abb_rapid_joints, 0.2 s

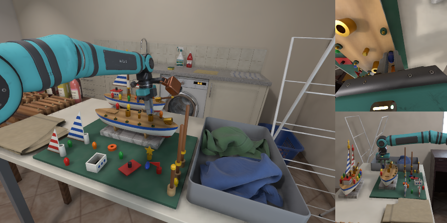R joints -3 25 72 -10 83 94, 909 -2 130, 0 -18 -98, 100 0 0, 16. Base. Camera 276 -338 443, 86 33 -40, 38 -92 5
MoveAbsJ [-2.5,25.5,71.6,-10.3,83.1,94.0], vmax, fine, tool0;
g_MoveTo 15.8;
Set_base [0.0,0.0,0.0];

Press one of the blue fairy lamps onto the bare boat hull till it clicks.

MoveAbsJ [-2.5,25.5,71.6,-10.2,83.4,93.8], vmax, fine, tool0;
g_MoveTo 30.8;
Set_base [0.1,0.0,0.0];
